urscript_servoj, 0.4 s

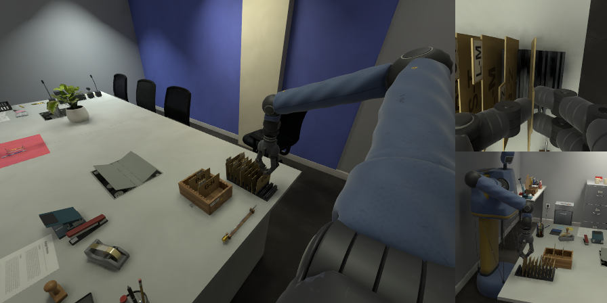R joints -11 109 -9 102 -66 13 -80, 545 -769 897, 0 0 -100, -100 -9 0, 0, tips 0 -8 176, 15 10 178, -15 10 177. Torso joints 650. Base. Head -44 31. Camera 119 -74 1489, 61 -60 -52, -70 -72 0
servoj([-0.1968, 1.8968, -0.1570, 1.7820, -1.1462, 0.2276, -1.3897])
rq_move(255)
set_thumb([0.000, -0.008, 0.176])
set_index([0.015, 0.010, 0.178])
set_middle([-0.015, 0.010, 0.177])
set_torso([0.650])
set_base([0.000, 0.000, 0.0000])
set_head([-0.7727, 0.5361])

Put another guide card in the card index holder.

servoj([-0.0865, 1.9806, -0.1711, 1.7902, -1.2194, 0.3304, -1.3966])
rq_move(254)
set_thumb([0.000, 0.018, 0.159])
set_index([0.015, -0.012, 0.166])
set_middle([-0.015, -0.011, 0.167])
set_base([0.000, 0.000, 0.0004])
set_head([-0.7716, 0.5361])
